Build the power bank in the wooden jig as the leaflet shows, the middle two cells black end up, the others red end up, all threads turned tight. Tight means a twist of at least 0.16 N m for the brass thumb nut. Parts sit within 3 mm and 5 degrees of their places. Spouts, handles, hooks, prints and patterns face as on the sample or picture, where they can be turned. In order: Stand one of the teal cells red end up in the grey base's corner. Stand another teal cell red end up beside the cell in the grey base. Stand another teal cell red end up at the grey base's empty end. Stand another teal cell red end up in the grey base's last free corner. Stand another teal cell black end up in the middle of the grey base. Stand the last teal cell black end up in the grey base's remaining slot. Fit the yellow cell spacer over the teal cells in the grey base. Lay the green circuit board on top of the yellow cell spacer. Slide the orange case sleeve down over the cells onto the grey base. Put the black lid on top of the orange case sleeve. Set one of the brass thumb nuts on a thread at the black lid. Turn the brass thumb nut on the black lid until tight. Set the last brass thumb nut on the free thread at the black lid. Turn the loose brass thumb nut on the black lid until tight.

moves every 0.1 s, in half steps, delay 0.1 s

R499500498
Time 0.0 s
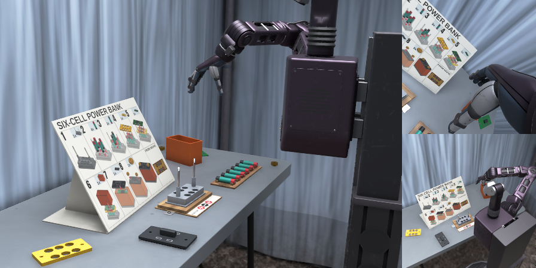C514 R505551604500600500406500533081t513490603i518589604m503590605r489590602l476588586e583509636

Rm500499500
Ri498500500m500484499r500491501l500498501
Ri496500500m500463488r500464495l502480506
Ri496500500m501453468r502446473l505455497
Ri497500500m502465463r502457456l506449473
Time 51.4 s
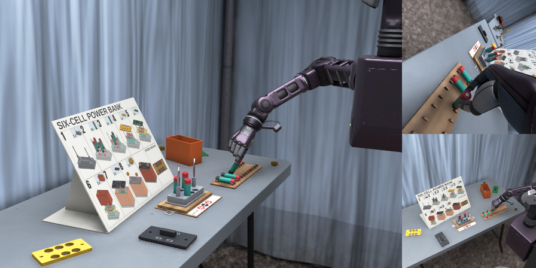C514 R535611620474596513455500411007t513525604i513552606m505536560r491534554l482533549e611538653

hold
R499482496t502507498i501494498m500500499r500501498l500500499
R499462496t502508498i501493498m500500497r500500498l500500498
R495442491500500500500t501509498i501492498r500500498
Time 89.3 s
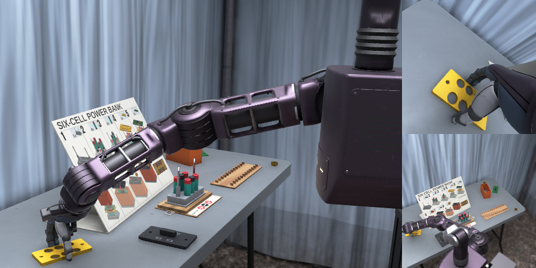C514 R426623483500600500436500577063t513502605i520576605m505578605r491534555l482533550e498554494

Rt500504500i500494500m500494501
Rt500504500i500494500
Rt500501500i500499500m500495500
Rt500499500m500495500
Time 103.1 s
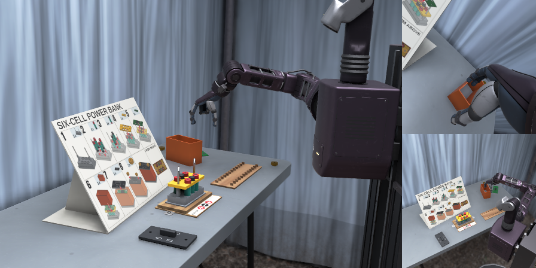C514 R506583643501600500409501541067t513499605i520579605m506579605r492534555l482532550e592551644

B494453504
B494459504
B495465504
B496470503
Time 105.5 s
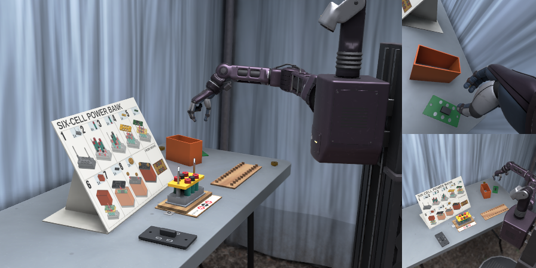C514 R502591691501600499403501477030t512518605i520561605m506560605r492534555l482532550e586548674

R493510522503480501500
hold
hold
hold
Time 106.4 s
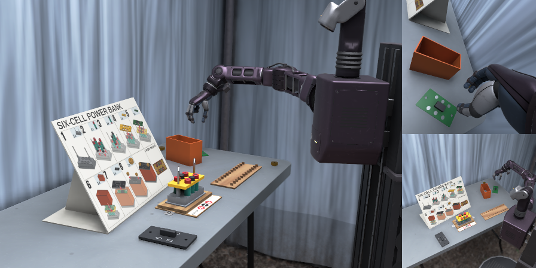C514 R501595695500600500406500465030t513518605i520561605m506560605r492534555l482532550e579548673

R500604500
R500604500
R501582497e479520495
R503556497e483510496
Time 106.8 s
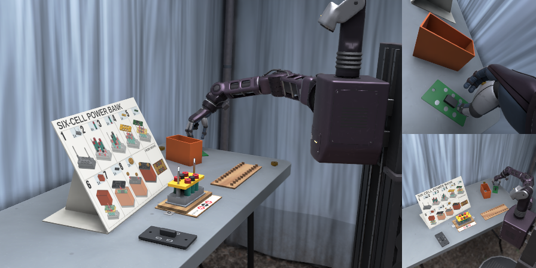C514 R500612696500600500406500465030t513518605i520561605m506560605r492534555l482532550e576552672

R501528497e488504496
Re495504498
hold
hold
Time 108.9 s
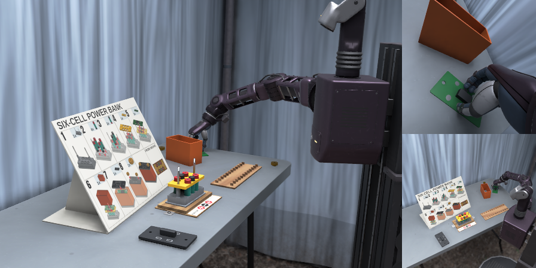C514 R501623695500600500406500465025t513520605i520558606m506558605r492534555l482532550e573555671

Rt500505500i500494500m500494500
Rt500505500i500494500m500495500
Rt500505500i500494500m500494500
Rt500501500
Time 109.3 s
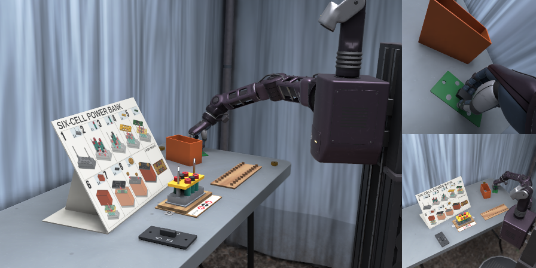C514 R501623695500600500406500465014t513525605i520552606m506552606r492534555l482532550e573555671

Rt501509497i499496498m499496498
R501500497t502517494i499493497m499494496r500500498l500500498
Rt502524491i498491496m499492495l501500498
Rt502521492m500491496r500500497
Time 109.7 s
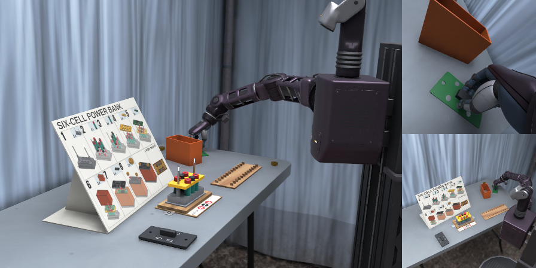C514 R501623695500600500406500465011t513527604i520551605m505551605r492534554l482532549e573555671

Rt502521492i498489496m500490496l501500498
Rr500500498
Rr500500498l500500498
hold
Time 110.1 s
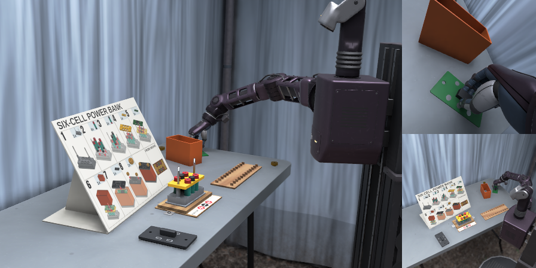C514 R501623695500600500406500465011t513527604i520550605m506551605r492534552l483533547e573555671

Rr499500498l500500498
R501488497
R501470497r500500498l500501498
R500448494
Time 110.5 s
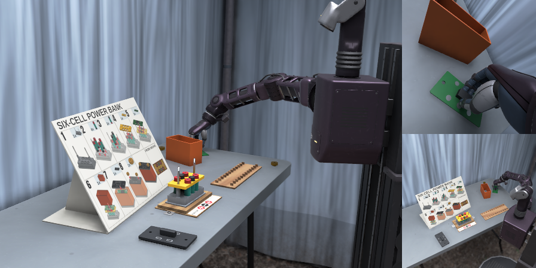C514 R501622695500600500406500465011t513527604i520550605m506551605r492534550l482533545e573555671

R499430487
R499422481500504500500r500501499l500501499
R499420468500506500500
R499426451500508500500
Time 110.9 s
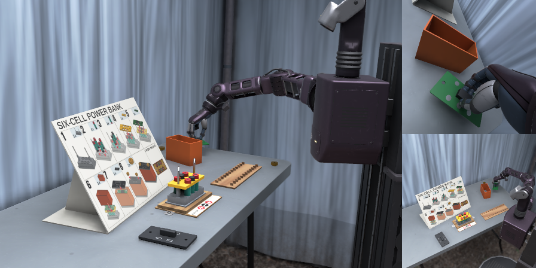C514 R500607692500600500406500467011t513527604i520550605m506551605r492534548l482534543e580550673

R496430429500512500500
R495442408500516500500r499501499l500501500
R491456388500520500500
R492470379498522501500
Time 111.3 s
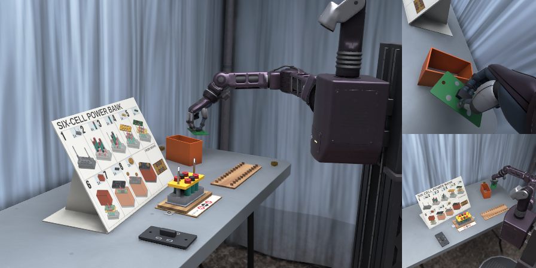C514 R500596676500600501403500476011t513527604i520550605m506551605r491535547l482535543e587549674

R490480371498522501500
R491482371498524501500
R491486371497524499500
R491484371498524501500e456478491
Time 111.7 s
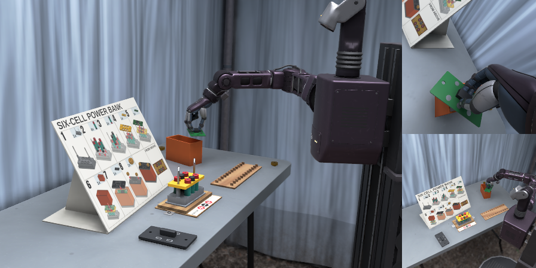C514 R498593652500600500400500491011t513527604i520550605m506551605r491535547l482535543e585548674

R490486371500524500500e440468489
R490484371500524500500e425462482
R491484371497524499500e409462470
R490484373497524499500
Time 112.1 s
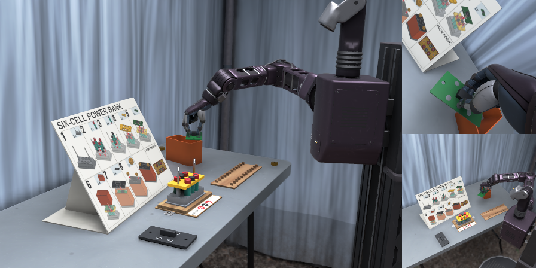C514 R497590628500600500400500506011t513527604i520550605m506551605r491535547l482535543e572542670

R491484371497524499500
R491486369498524501500e388440429
R491486371498524501500e390420407
R492484372500524500500e399400387
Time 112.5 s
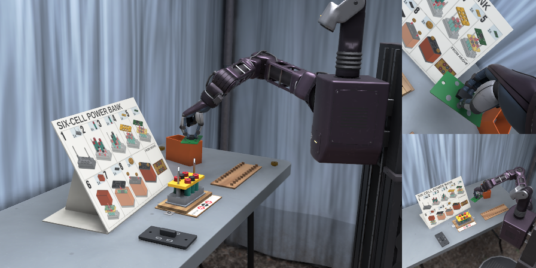C514 R495587604500600499402500521011t513527604i520550605m506551605r491535547l482535543e551531657

R492484372499524498500e411400367
R492484372500524500500e428402350
R492484372500524500500e445410339
R494490378500522500500e462426339
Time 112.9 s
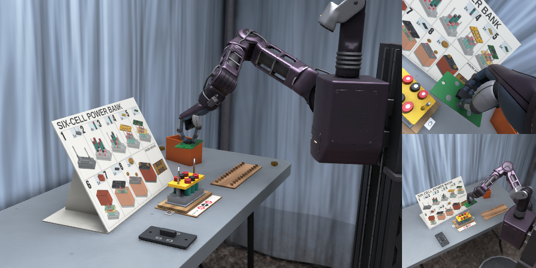C514 R494585580500600500407500537011t513527604i520550605m506551605r491535547l482535543e536512630

R494502393500518500500e471460361
R495520420498514501500
R497534454
R500532483
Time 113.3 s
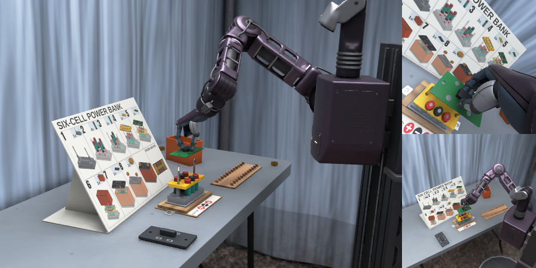C514 R493587564500600499411501546011t513527604i520550605m506551605r491535547l482535543e531508609

R501520497
hold
R503500497
hold
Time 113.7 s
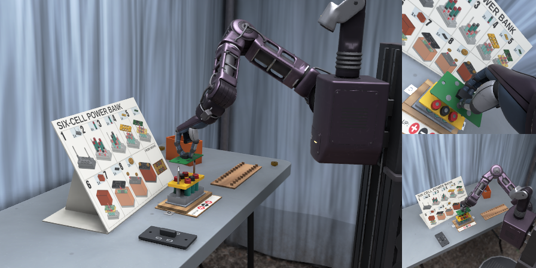C514 R493590563500600499411501546011t513527604i520550605m506551605r491535547l482535543e530510609

hold
R502506499503502501500
R502512499
R503514497
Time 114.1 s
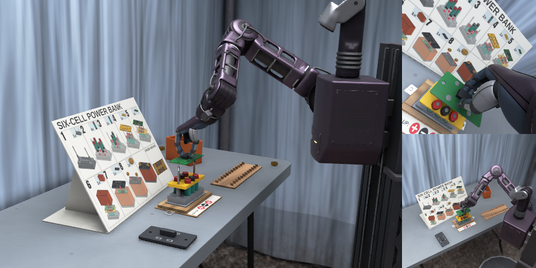C514 R493591563500600500411500546011t513527604i520550605m506551605r491535547l482535543e530511608

R501512497
R502510499
R502510499t504521492i498490496m498490495r500501499
hold
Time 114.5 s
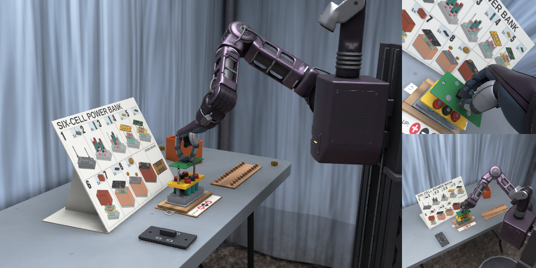C514 R493593563500600500411500546011t513527604i520550605m506551605r491536547l482535543e529512607

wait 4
R502500499
hold
hold
R502506499502498499500
R500512500501496497500t502521492
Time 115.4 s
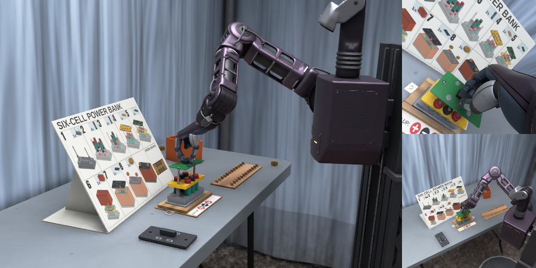C514 R493594563500600500411500546011t513527604i519550605m504550605r491536547l482535543e528512607

R500516500
R500514500
R502508499
hold
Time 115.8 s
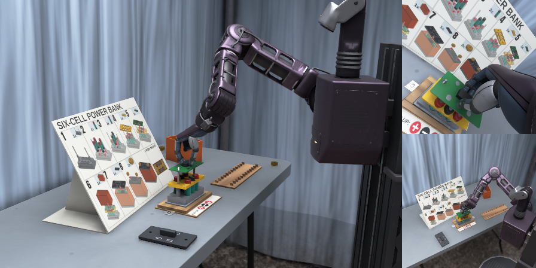C514 R493596563501600500411500545011t512527604i519550605m504550605r491536547l482535543e528514607

hold
R500504500
R500502500
R499502498
hold
R503502497
hold
R503504497
R504504499
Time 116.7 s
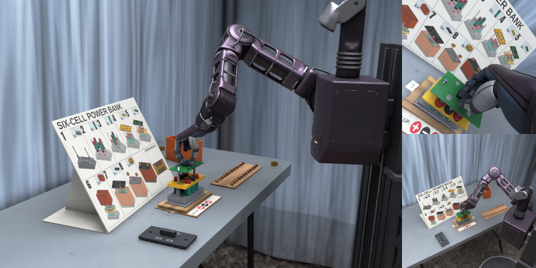C514 R493596563501600500411500545011t512527604i519550605m504550605r491536547l482535543e528514607

R504504500
hold
R501504502
hold
R500504500
hold
R500506500t501521492m501491496
R502506499
hold
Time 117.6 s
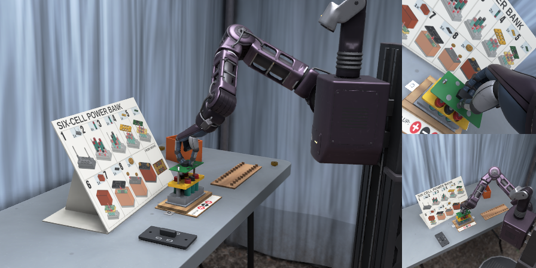C514 R493596563501600500411500545011t512527604i519550605m505550605r491536547l482535543e528514607

hold
R499504498
R497502499
R499502496
hold
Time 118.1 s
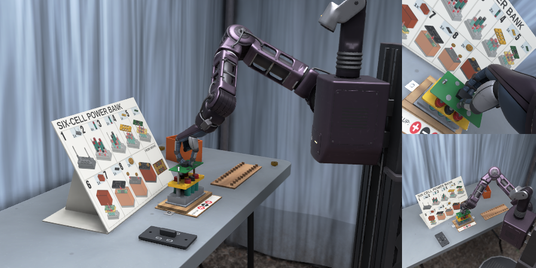C514 R492596563501600500411501545011t512527604i519550605m506550605r491536547l482535543e528514607

R504500494
Re502494493
R506500498
R506498500
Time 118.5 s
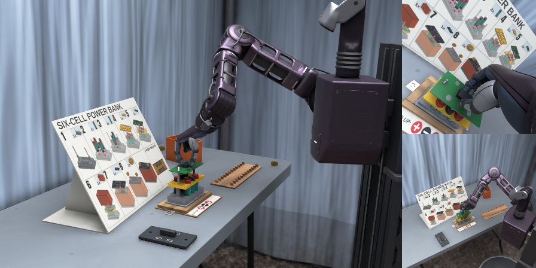C514 R493596563501600500411501545011t512527604i519550605m506550605r491536547l482535543e528514606

R505498502
hold
R501500502
R499500503
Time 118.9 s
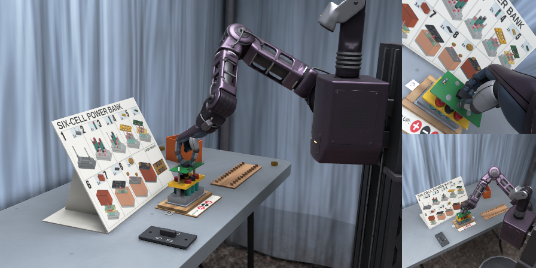C514 R493596563501600500411501545011t512527604i520550605m506550605r491536547l482535543e528513607

R496500501
R497500499
hold
R503500497
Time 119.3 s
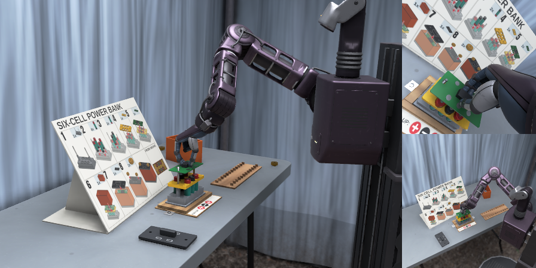C514 R493596563501600500411501545011t512527604i520550605m506550605r491536547l482535543e528514607

R503500497
R503500497
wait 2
R502508499
R502518499500502500500
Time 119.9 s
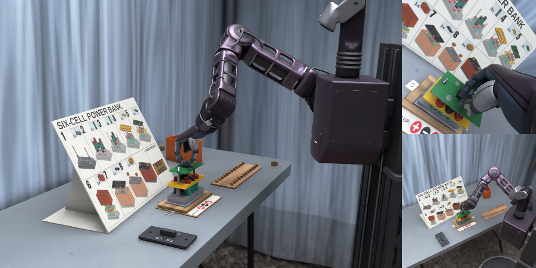C514 R493597563501600500411501545011t512527604i520550605m506550605r491536547l482535543e528514607

R502524499
R502524499500502500500
R502520499
R502516499
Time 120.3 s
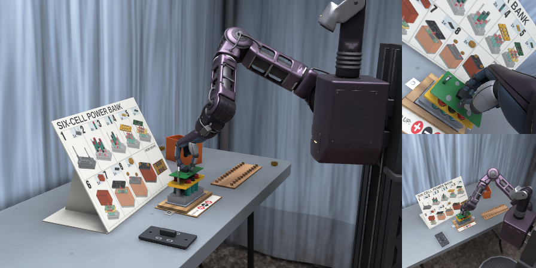C514 R493600563501600500411501546011t512527604i520550605m506551605r491536547l482535543e526516606

hold
hold
R502500499
hold
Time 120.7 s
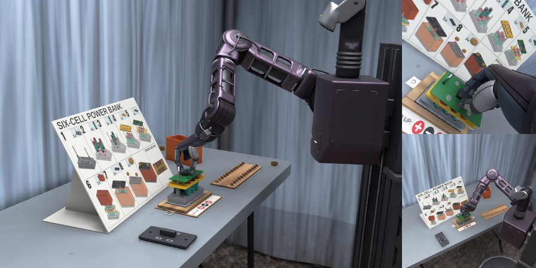C514 R493602563501600500411501546012t512526605i520551605m506551605r491536547l482535543e525518605

hold
Rt501511497i499495499m499495498
R502498499t499500500i500499500m500499500
Rt500498500i500502500m500502500
Rt500496500i500504500m500504500
Rt500494500i500508500m500508500r500500501l500500501
Ri500506500r500497503l500498504
Rm500504500r500498505l500499503
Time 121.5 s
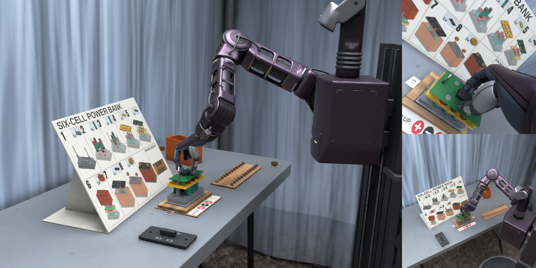C514 R493602564501600500411501546025t512521605i520558605m506558605r491535548l482535544e526518606

Rt501499500r500499503l501498504
R500490500r500500502l501499503
R500472500r500501503l501499503
R501454508500496500500
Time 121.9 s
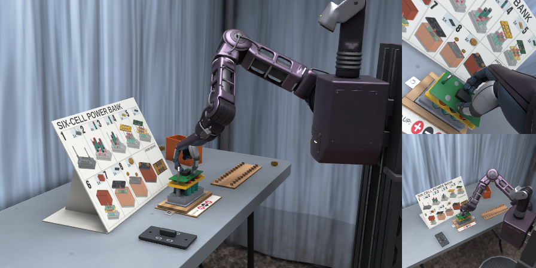C514 R493600564501600500411501546027t513519605i520558605m506559605r491534552l482533548e526517606

R501442525500492500500r500500503e529460538
R500448551500482500500t500489500i500512500m500511500l500500501e538462571
R498466580500470500500t500477500i500524500m500523500
R500486601500462500500t500472499i500528499m500528500e547518640
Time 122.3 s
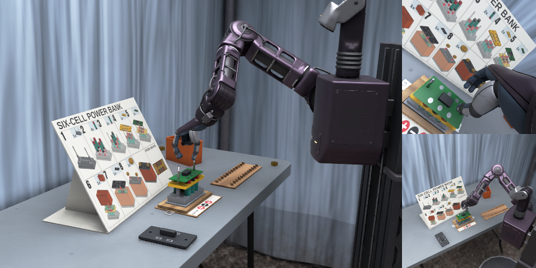C514 R492591572501600500407501536047t513510605i520570606m506569606r492534555l482533550e532511618

R499498610500460500500e553556662
R500506611500460500500e564582662
R497506610500458500500e580586649
R497506610500458500500e591584626
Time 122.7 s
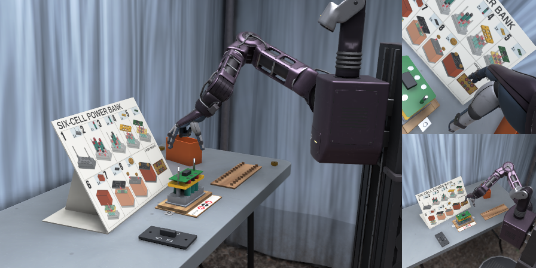C514 R492592591501600500401501513081t513491604i520589604m506589606r492534555l482533550e540519641

R496506608501458502500e597572604
R499506610501458502500e594560580
R498506608501458502500e587552561
R496506608500458500500e581546549
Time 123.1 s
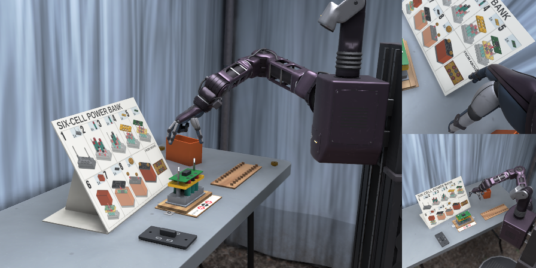C514 R491593612501600500401501485081t513490603i520589604m506589606r492534555l482533550e557533662

R496506608500458500500e564538533
R496504608501456502500
R497504610503456501500
R497506610503456501500
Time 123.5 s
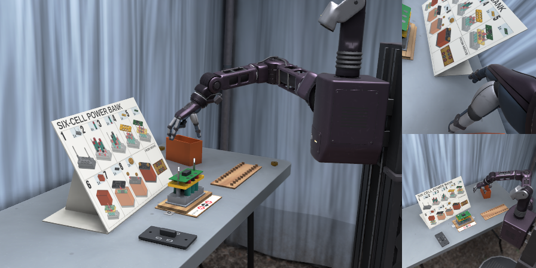C514 R490594633501600499409500459081t513490603i520589604m506589606r492534555l482533550e570541670

R497506610501456502500
R496506608501458502500
R497508606501460502500
R498514584503468501500
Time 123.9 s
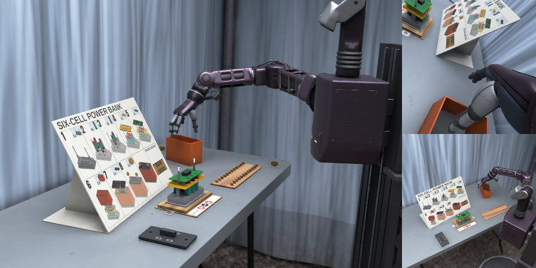C514 R489596657500600499425500434081t513490603i520589604m506589606r492534555l482533550e570545670

R499524554503478501500
R498524524
R501514508502496499500
hold
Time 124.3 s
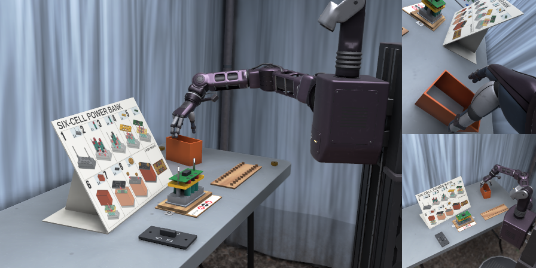C514 R488600665500600500432500426081t513490603i520589604m506589606r492534555l482533550e566547669

R501498497500500500500
hold
hold
R501510497
R499520496e492500497
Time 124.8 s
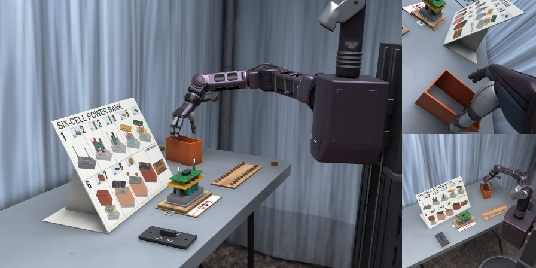C514 R488600665500600500432500426081t513490603i520589604m506589606r492534555l482533550e566547669

R499528496
R499526498
R501526497
R501522497
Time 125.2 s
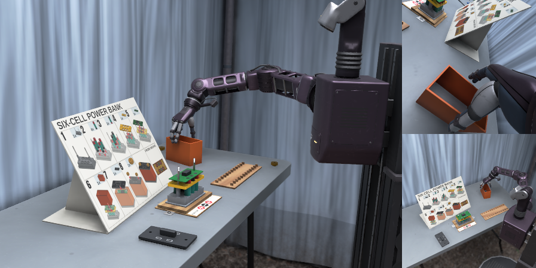C514 R488606664500600500432500426081t513490603i520589604m506589606r492534555l482533550e565548668

R501514497
hold
hold
Rt500509501i500495501m500496500
hold
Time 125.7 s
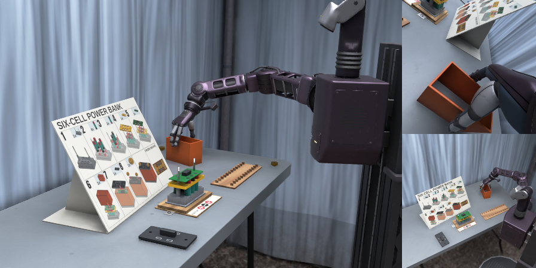C514 R488607664500600500432500426081t513492604i520587605m506588606r492534555l482533550e564549668

Rt500508501i500494501m500496500
Rt500506500i500495500m500496500
Rt500505500m500496500
Rt500505500i500497500m500496500
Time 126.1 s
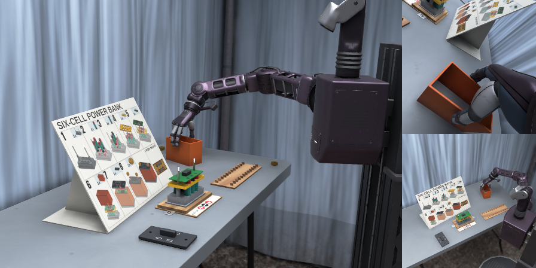C514 R488607664500600500432500426068t513501604i520580606m506583606r492534555l482533550e564549668

Rt500501500i500496500m500496500
Rm500496500
Ri500501500m500495500
Rm500495500
Ri500501500m499500500
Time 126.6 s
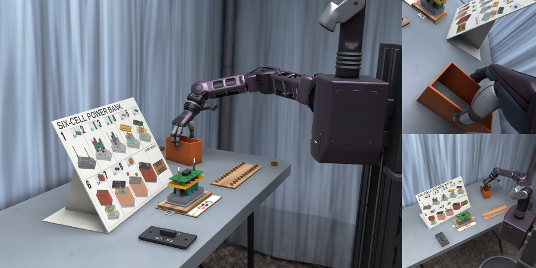C514 R488608664500600500432500426064t513501604i520579606m506577606r492534555l482533550e564549668

Rt500509500i500496500m500498499l500500499
Rt500516500i500492500m500494499r500500498l501500498
Rt500520499i500490500m500491499
Rm500490499r500500498l501500498
Rt501520498i499489500m500489499r500500498l501500498
Rr500500498
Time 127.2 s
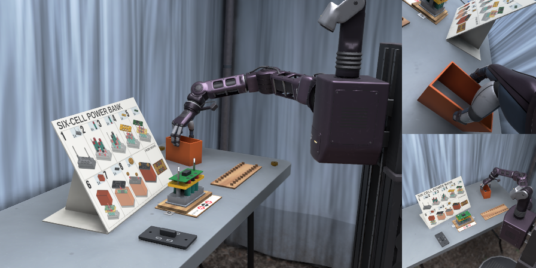C514 R488608664500600500432500426060t512504604i520577605m506577605r492534552l483533547e564549668

Rr500500498l500500498
hold
Rr500500498l500500498
hold
hold
Rr500501498l500501499
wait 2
R502482489500502500500
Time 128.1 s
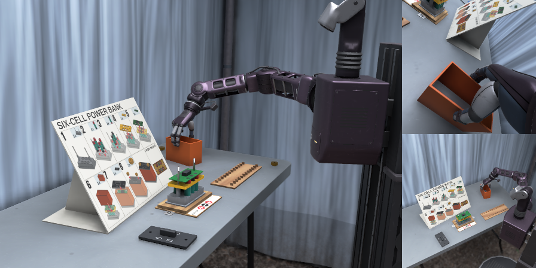C514 R488608664500600500432500426060t513504604i520577605m506577605r492535548l482534544e564549668

R503466475500508500500
R503454447500518500500t502520499r500501499l500501499
R505450419500528500500
R505448395500536500500
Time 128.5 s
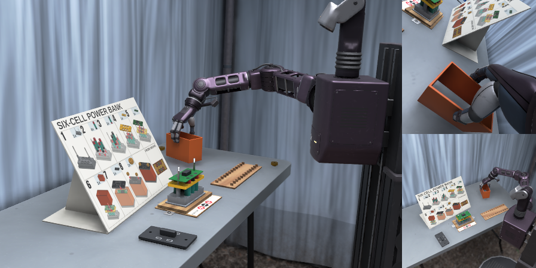C514 R488602658500600500427500432060t513504604i520577605m506577605r492535548l482534543e567547669

R505446389500538500500e523468504
R505446385498542501500
R505446385498542501500
R505446385498542501500
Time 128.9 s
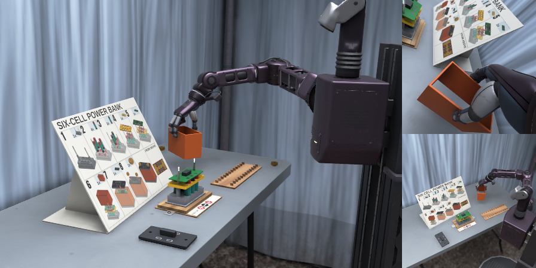C514 R489591635500600500411500455060t513504605i520577605m506577605r492536547l482535543e571540670

R505448385498542501500
R505448385498544501500
R506448386498544501500
R504446387497544499500e429432443
